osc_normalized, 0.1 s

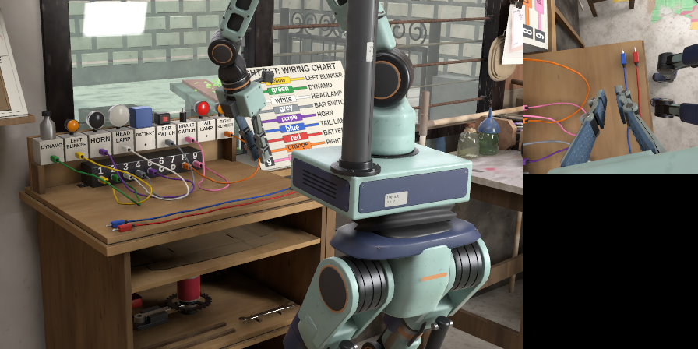R 393 84 116, 15 -38 -91, -94 -33 -1, 19. Camera -1146 883 530, 85 -45 -26, -46 -89 1

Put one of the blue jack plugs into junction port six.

[-0.030, -0.117, -0.051, 0.003, -0.010, -0.090, 0.72]
